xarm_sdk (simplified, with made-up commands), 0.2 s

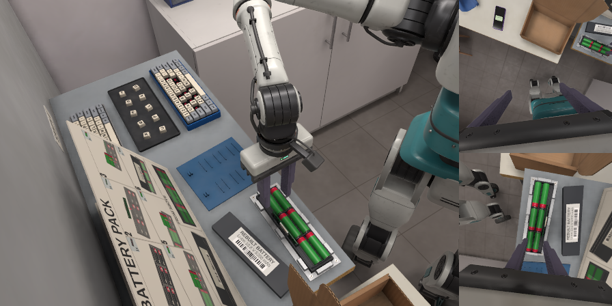R 376 -356 52, 0 0 -100, 88 -47 0, 41. L 290 92 325, 0 0 -100, 0 -100 0, 128. Base. Camera 766 -168 719, -51 -39 -77, -52 85 -8
right.set_servo_cartesian([376.3, -356.0, 51.6, -179.9, 0.0, 61.7])
right.set_gripper_position(274)
left.set_servo_cartesian([290.5, 92.4, 325.5, 179.8, -0.1, 0.1])
left.set_gripper_position(850)
base.move(0.0, 0.0, 0.0)

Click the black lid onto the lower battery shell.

right.set_servo_cartesian([402.4, -354.2, 55.5, -179.9, 0.0, 64.7])
right.set_gripper_position(427)
left.set_servo_cartesian([291.0, 92.3, 325.4, 179.8, 0.0, 0.1])
base.move(-0.1, -0.1, 0.0)
